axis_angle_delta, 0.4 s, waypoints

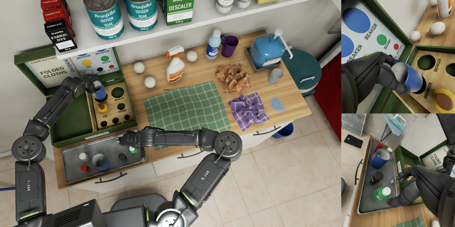R 398 -89 1038, 1 1 -100, 43 90 1, 56, tips 13 5 105, 20 74 105, 5 74 105, -8 34 56, -18 33 50. L 720 47 1043, 1 -1 -100, -92 39 -1, 64, tips 12 -1 106, 20 -80 107, 6 -75 106, -9 -36 47, -18 -35 42. Base. Camera 117 -214 2077, 36 -7 -93, -17 -98 1

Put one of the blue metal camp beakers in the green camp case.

right position: -0.4 0.0 -2.0; rotation: -0.01 0.73 0.69 0.4; gripper: 5.6; thumb: 0.0 0.0 0.0; index: 0.0 0.0 0.0; middle: 0.0 0.0 0.0; ring: 0.0 0.0 -0.1; little: 0.0 0.0 0.0
left position: 0.0 0.0 -2.3; rotation: -0.45 -0.89 0.02 0.2; gripper: 4.8; thumb: 0.0 -2.0 0.1; index: -0.2 0.6 0.1; middle: -0.1 1.5 -0.3; ring: 0.0 0.1 0.1; little: 0.1 0.1 0.1
base: 0.0 0.0 0.0
